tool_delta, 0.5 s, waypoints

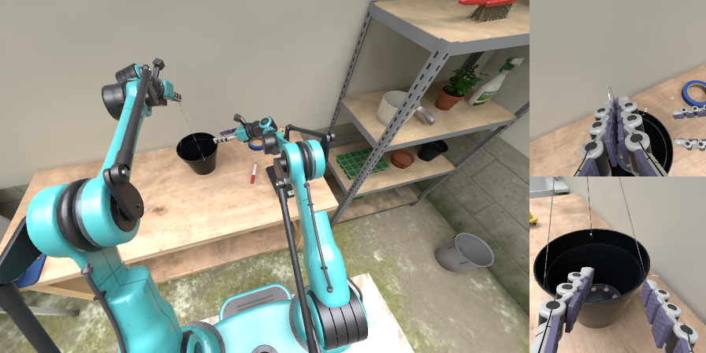R -212 682 743, -89 41 21, 30 17 94, 56. L -344 466 727, 3 68 74, 100 -5 1, 1. Camera 886, 0 80 59, 100 0 0

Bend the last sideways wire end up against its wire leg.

R496535525471503523500 L500500500500500500499
